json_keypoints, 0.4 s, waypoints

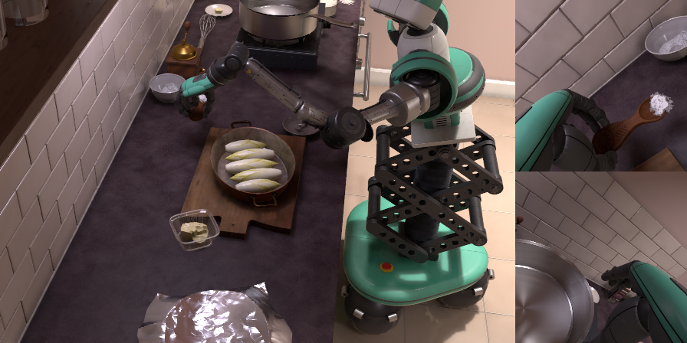R 458 -220 285, 35 -6 -94, 92 -16 35, 96, tips 15 -12 123, 21 106 124, 4 106 125, -13 107 122, -28 104 102. L 687 406 104, 5 0 -100, -100 6 -5, 32, tips 15 -22 124, 24 -68 125, 6 -69 125, -10 -43 56, -22 -42 51. Camera 314 1981 1176, 10 -78 -62, -99 -15 3
{"right": {"points": [416.3, -213.0, 397.8, 404.4, -210.4, 265.1, 511.4, -228.9, 305.9], "thumb": [15.0, -12.0, 123.1], "index": [21.1, 105.6, 124.2], "middle": [3.9, 106.3, 125.3], "ring": [-12.5, 106.7, 121.6], "little": [-28.1, 104.4, 102.2]}, "left": {"points": [681.0, 405.8, 224.1, 661.3, 407.2, 102.9, 713.1, 404.0, 105.6], "thumb": [15.4, -21.7, 124.1], "index": [23.8, -68.1, 125.2], "middle": [5.7, -69.2, 125.0], "ring": [-10.5, -43.2, 55.7], "little": [-22.0, -42.0, 50.9]}}

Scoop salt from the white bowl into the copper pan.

{"right": {"points": [417.0, -212.5, 398.4, 404.1, -210.6, 265.8, 511.4, -228.9, 305.8]}, "left": {"points": [622.1, 467.4, 224.1, 608.5, 468.6, 103.4, 646.3, 466.3, 105.1], "thumb": [17.4, -38.8, 120.1], "index": [22.7, -59.9, 123.2], "middle": [6.3, -60.9, 121.8], "ring": [-10.2, -42.6, 55.7], "little": [-21.5, -41.6, 51.2]}}
